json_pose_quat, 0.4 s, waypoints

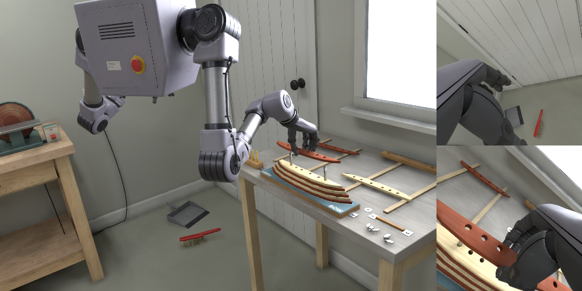R 328 -327 152, 0 0 -100, 90 -44 0, 27, tips 14 25 124, 22 67 126, 5 67 125, -13 68 122, -31 61 109. L 458 356 294, 1 1 -100, -100 1 -1, 96, tips 15 12 123, 26 -105 124, 5 -106 125, -16 -106 122, -39 -100 104. Base. Camera -803 -726 661, 78 51 -36, 50 -86 -13
{"right": {"position": [0.328, -0.327, 0.152], "rotation": [0.002, -0.850, -0.528, 0.001], "gripper": 0.027, "thumb": [0.014, 0.025, 0.124], "index": [0.022, 0.067, 0.126], "middle": [0.005, 0.067, 0.125], "ring": [-0.013, 0.068, 0.122], "little": [-0.031, 0.061, 0.109]}, "left": {"position": [0.458, 0.356, 0.294], "rotation": [0.004, -0.702, 0.712, 0.000], "gripper": 0.096, "thumb": [0.015, 0.012, 0.123], "index": [0.026, -0.105, 0.124], "middle": [0.005, -0.106, 0.125], "ring": [-0.016, -0.106, 0.122], "little": [-0.039, -0.100, 0.104]}, "base": [0.000, 0.000, 0.000]}

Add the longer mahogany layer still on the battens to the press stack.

{"right": {"position": [0.330, -0.329, 0.153], "rotation": [0.001, -0.848, -0.529, 0.001], "gripper": 0.013, "thumb": [0.020, 0.068, 0.103], "index": [0.020, 0.041, 0.116], "middle": [0.005, 0.055, 0.121], "ring": [-0.013, 0.061, 0.120], "little": [-0.031, 0.062, 0.109]}, "left": {"position": [0.459, 0.354, 0.293], "rotation": [0.004, -0.702, 0.712, -0.002], "little": [-0.040, -0.101, 0.103]}, "base": [0.002, -0.002, 0.002]}
